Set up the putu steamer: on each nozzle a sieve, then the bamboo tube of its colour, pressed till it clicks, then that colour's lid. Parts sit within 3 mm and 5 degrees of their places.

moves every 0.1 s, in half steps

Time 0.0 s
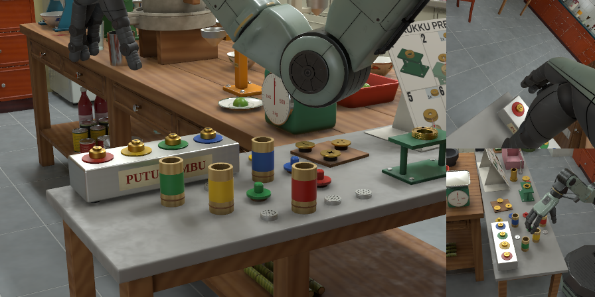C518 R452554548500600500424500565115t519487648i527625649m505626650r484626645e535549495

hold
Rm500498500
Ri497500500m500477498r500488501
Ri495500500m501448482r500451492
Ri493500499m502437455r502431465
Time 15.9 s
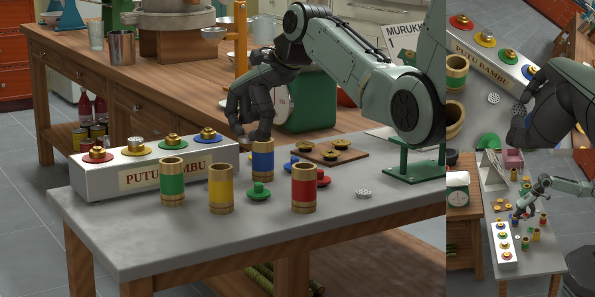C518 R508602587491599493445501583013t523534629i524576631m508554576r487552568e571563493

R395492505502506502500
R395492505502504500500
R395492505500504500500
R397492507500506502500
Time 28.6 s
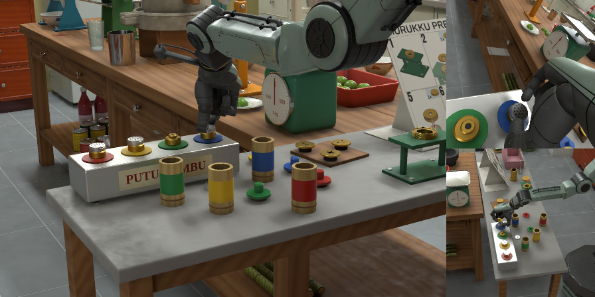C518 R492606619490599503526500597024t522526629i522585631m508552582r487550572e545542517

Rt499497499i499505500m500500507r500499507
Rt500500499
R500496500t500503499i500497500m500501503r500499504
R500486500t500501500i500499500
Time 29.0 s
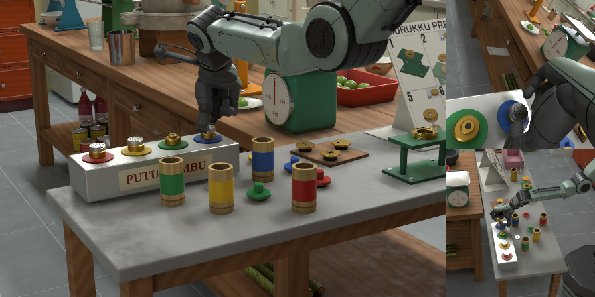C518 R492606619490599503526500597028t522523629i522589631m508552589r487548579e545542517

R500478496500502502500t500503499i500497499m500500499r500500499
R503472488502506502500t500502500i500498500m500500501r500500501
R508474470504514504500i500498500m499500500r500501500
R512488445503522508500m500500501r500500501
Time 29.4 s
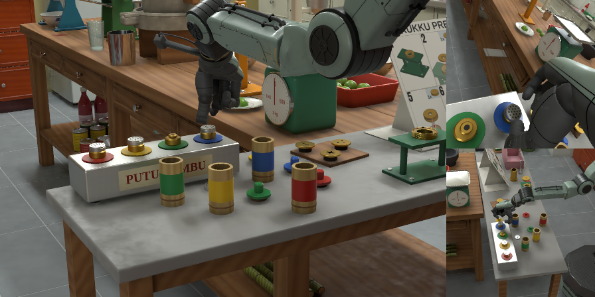C518 R493600616487599505531499595024t522526629i522586630m508552590r487548580e547546514

R511504427505528510500
R511520419505530512500
R507538420505530512500
R503556428507530512500
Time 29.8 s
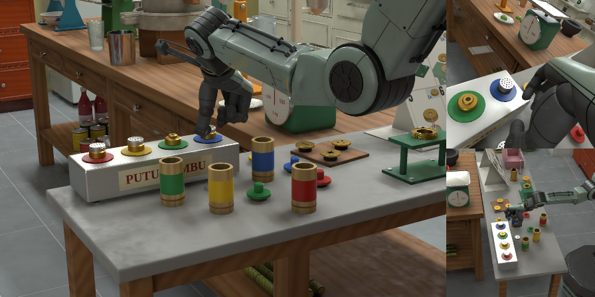C518 R495604599480597513551499586024t522526629i522586630m508552590r487548580e552555500

R498568446505528510500
R494570472504520506500
R493560489502512504500
R494542498
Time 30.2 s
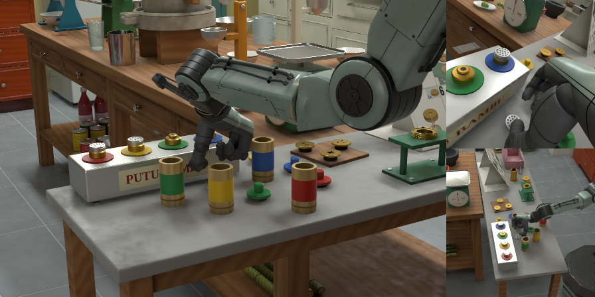C518 R494617592477595520564499577024t522526629i522586630m508552590r487548580e552557494

R498522500500502502500
hold
R500500498
hold
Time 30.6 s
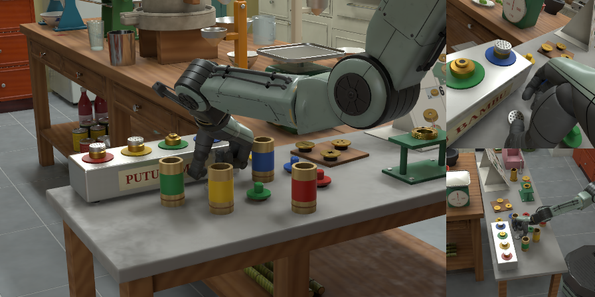C518 R494621592476595521565500576024t522526629i522586630m508552590r487548580e552557495

hold
R500508502
R500518502
R500526500
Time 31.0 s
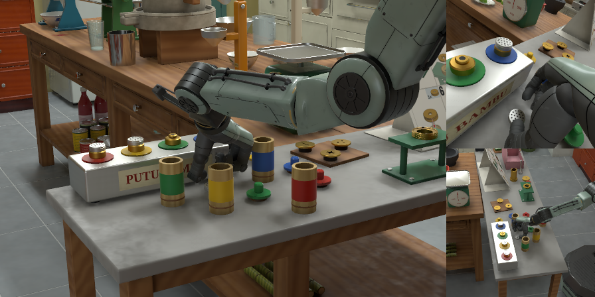C518 R494623592476595520565500576024t522526629i522586630m508552590r487548580e551557495

R500530500
R500526500
R500518500
R500510500
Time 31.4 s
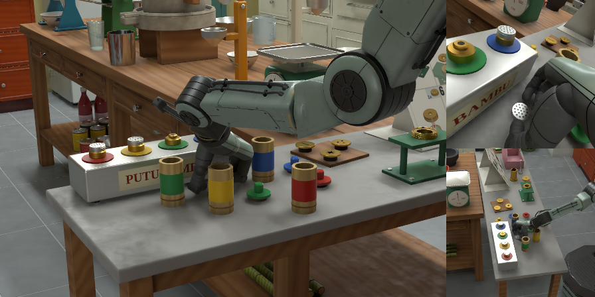C518 R493629592476595520565500576024t522526629i522586630m508552590r487548580e550556496

hold
hold
Rt500502500i500498500
Rt501505500i501495500
hold
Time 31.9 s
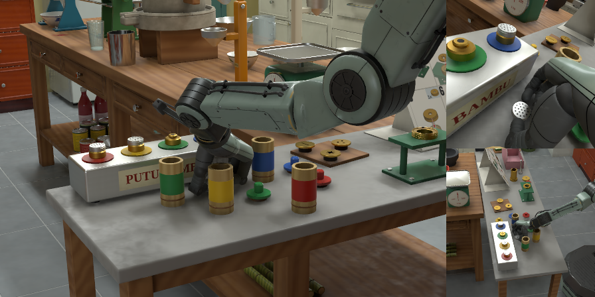C518 R493629592476595520565500576019t522529629i523582630m508552590r487548580e550556496

Rt500504500i500495500
Ri500495500
Rt500502500i501495500
Rt500498500i500499500
Rt500501499i500498499m500500499r500500499
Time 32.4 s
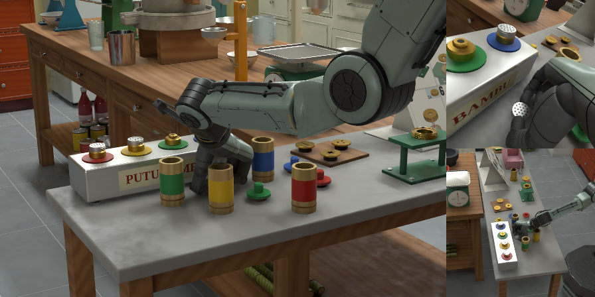C518 R494629592476595520565500576015t522531629i523577631m508552590r487548580e550556496

Rt500502498m500500497r500500497
R500492500t500504499i500496499m500499496r500500496
R500484500m500500496r500500496
R500474500t500503500m500500496r500500497
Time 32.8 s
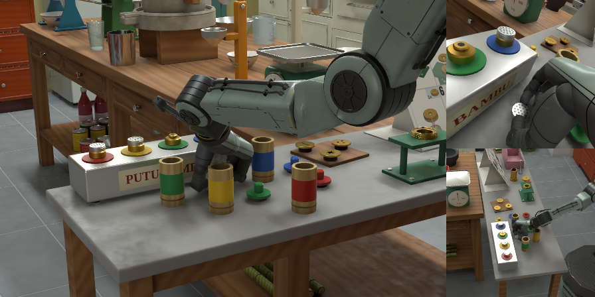C518 R494628592476595520565500576012t522533628i523576631m508552586r487548576e551557496

R502462500t501504499i501495499m500500497r500501497
R504442498498498498500t500505498i501494498m500500496r500501497
R504424502498496498500t500506498i501493497r500501497
R489414517498494498500i501492496m500500497r500501497
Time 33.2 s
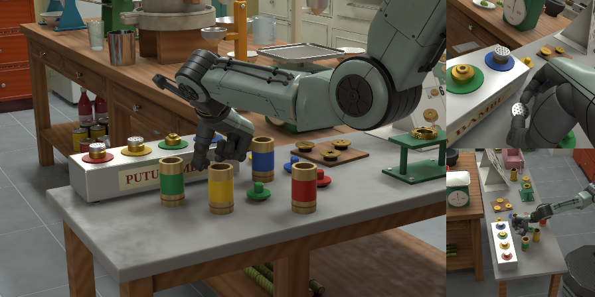C518 R494615592477595519564500577011t522534629i523576631m508552581r487550572e552558494

R470418534496492496500t500507497m500501497r500501497
R444434552496490494500
R430456562496490494500t501507497m500501497r500501498
R432478556496490496500
